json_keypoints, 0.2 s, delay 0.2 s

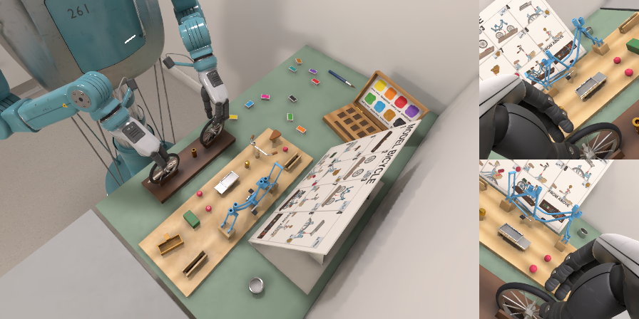R 392 -100 118, 3 15 -99, 100 0 3, 13, tips 16 34 125, 24 62 126, 7 62 125. L 395 99 118, 2 -14 -99, -100 9 -3, 12, tips 16 -32 125, 24 -61 126, 7 -59 126. Base. Camera 797 -277 735, -34 43 -84, 74 67 5
{"right": {"points": [388.6, -117.7, 236.3, 375.4, -99.9, 117.2, 408.1, -100.0, 118.1], "thumb": [15.6, 34.1, 124.6], "index": [24.0, 61.8, 125.5], "middle": [6.9, 62.0, 125.3]}, "left": {"points": [392.3, 115.7, 236.7, 378.7, 100.8, 117.3, 411.1, 97.9, 118.4], "thumb": [15.6, -32.2, 125.3], "index": [23.6, -60.5, 125.5], "middle": [6.6, -58.9, 125.5]}, "base": [0.0, 0.0, 0.000]}

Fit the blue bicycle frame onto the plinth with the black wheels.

{"right": {"points": [384.7, -147.7, 279.3, 356.0, -133.1, 159.3, 419.2, -120.7, 163.0], "thumb": [15.6, 17.1, 124.6], "index": [24.0, 76.8, 125.5], "middle": [6.8, 76.4, 125.3]}, "left": {"points": [453.4, 98.1, 271.2, 427.4, 87.3, 151.2, 482.9, 83.6, 152.4], "thumb": [15.5, -21.2, 124.3], "index": [23.6, -71.9, 125.6], "middle": [6.6, -71.9, 125.5]}, "base": [-0.2, 0.0, 0.000]}
